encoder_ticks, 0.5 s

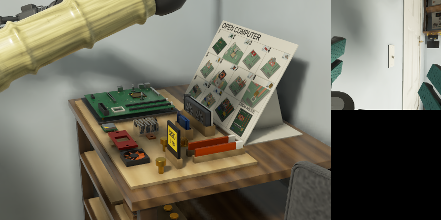R joints 112 27 72 111 6 -44 104, 514 205 276, -55 78 -29, -83 -48 28, 112. Torso joints 590. Camera -215 -1078 544, 71 62 -35, 66 -76 -1
3324,2359,2867,3316,2113,1545,3236,112,590

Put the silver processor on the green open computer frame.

3334,2357,2857,3318,2099,1542,3201,112,591
